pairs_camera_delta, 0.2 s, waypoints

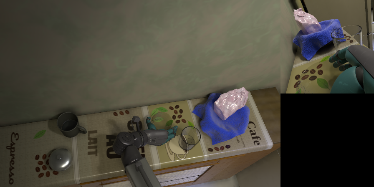R 95 130 1141, 24 -38 89, 94 31 -12, 93, tips 15 -13 121, 21 108 117, 4 108 122, -13 107 119, -28 101 99. Camera 1982, 6 -49 -87

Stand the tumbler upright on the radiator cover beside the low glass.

position x=-3 y=+3 z=-13 thumb thumb_x=+0 thumb_y=+0 thumb_z=+0 index index_x=+0 index_y=-1 index_z=+1 middle middle_x=+0 middle_y=+0 middle_z=+0 ring ring_x=+0 ring_y=+0 ring_z=+0 little little_x=+0 little_y=+2 little_z=-1
